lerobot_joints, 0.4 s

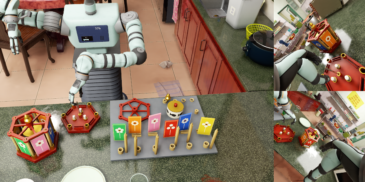R joints 146 117 -94 130 -113 104 -170, 387 -340 354, 0 0 -100, 100 0 0, 81, tips 13 -10 103, 18 89 104, 3 90 105. L joints 90 26 -57 84 83 -90 68, 579 -69 156, -3 1 -100, -85 53 3, 44, tips 13 -11 104, 18 -67 105, 4 -68 105. Torso joints 176. Base. Camera 1485 156 1036, -73 6 -68, 8 100 0
{"right_j1.pos": 145.7, "right_j2.pos": 117.1, "right_j3.pos": -93.6, "right_j4.pos": 129.6, "right_j5.pos": -112.9, "right_j6.pos": 104.3, "right_j7.pos": -170.2, "right_grip.pos": 100, "right_thumb_x.pos": 12.6, "right_thumb_y.pos": -10.3, "right_thumb_z.pos": 103.3, "right_index_x.pos": 17.8, "right_index_y.pos": 89.0, "right_index_z.pos": 104.3, "right_middle_x.pos": 3.4, "right_middle_y.pos": 89.6, "right_middle_z.pos": 105.3, "left_j1.pos": 90.2, "left_j2.pos": 26.2, "left_j3.pos": -56.5, "left_j4.pos": 83.9, "left_j5.pos": 83.2, "left_j6.pos": -90.3, "left_j7.pos": 67.6, "left_grip.pos": 54, "left_thumb_x.pos": 13.0, "left_thumb_y.pos": -11.5, "left_thumb_z.pos": 104.2, "left_index_x.pos": 17.8, "left_index_y.pos": -67.3, "left_index_z.pos": 105.3, "left_middle_x.pos": 3.6, "left_middle_y.pos": -67.9, "left_middle_z.pos": 104.9, "t1.pos": 175.8, "forward.pos": 0.0, "left.pos": 0.0, "turn_left.pos": 0.0}

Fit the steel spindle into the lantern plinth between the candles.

{"right_j1.pos": 145.7, "right_j2.pos": 117.0, "right_j3.pos": -93.6, "right_j4.pos": 129.6, "right_j5.pos": -112.9, "right_j6.pos": 104.2, "right_j7.pos": -170.1, "right_grip.pos": 100, "right_thumb_x.pos": 12.6, "right_thumb_y.pos": -10.3, "right_thumb_z.pos": 103.3, "right_index_x.pos": 17.8, "right_index_y.pos": 89.0, "right_index_z.pos": 104.3, "right_middle_x.pos": 3.4, "right_middle_y.pos": 89.6, "right_middle_z.pos": 105.3, "left_j1.pos": 91.3, "left_j2.pos": 29.5, "left_j3.pos": -56.0, "left_j4.pos": 90.2, "left_j5.pos": 85.6, "left_j6.pos": -93.6, "left_j7.pos": 72.0, "left_grip.pos": 54, "left_thumb_x.pos": 12.8, "left_thumb_y.pos": -11.2, "left_thumb_z.pos": 104.2, "left_index_x.pos": 17.7, "left_index_y.pos": -67.5, "left_index_z.pos": 105.3, "left_middle_x.pos": 3.6, "left_middle_y.pos": -68.0, "left_middle_z.pos": 104.9, "t1.pos": 175.8, "forward.pos": 0.0, "left.pos": 0.0, "turn_left.pos": 0.0}
